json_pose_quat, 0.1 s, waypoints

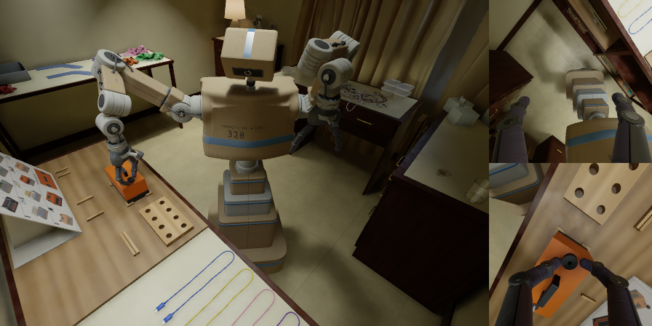R 262 -481 919, 0 0 -100, 95 -31 0, 28, tips 0 -22 145, 0 22 146. L 371 173 1113, 0 0 -100, 0 -100 0, 126, tips 0 75 146, 0 -74 147. Base. Camera 964 -116 1556, -77 8 -64, 9 100 2
{"right": {"position": [0.262, -0.481, 0.919], "rotation": [0.002, 0.811, 0.585, 0.000], "gripper": 0.028, "thumb": [0.000, -0.022, 0.145], "index": [0.000, 0.022, 0.146]}, "left": {"position": [0.371, 0.173, 1.113], "rotation": [0.001, -1.000, 0.000, 0.001], "gripper": 0.126, "thumb": [0.000, 0.075, 0.146], "index": [0.000, -0.074, 0.147]}, "base": [0.000, 0.000, 0.000]}

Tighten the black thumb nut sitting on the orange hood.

{"right": {"position": [0.261, -0.481, 0.923], "rotation": [0.001, 0.721, 0.693, 0.000], "thumb": [0.000, -0.023, 0.145]}, "left": {"rotation": [0.000, -1.000, 0.000, 0.000]}, "base": [0.000, 0.000, -0.001]}
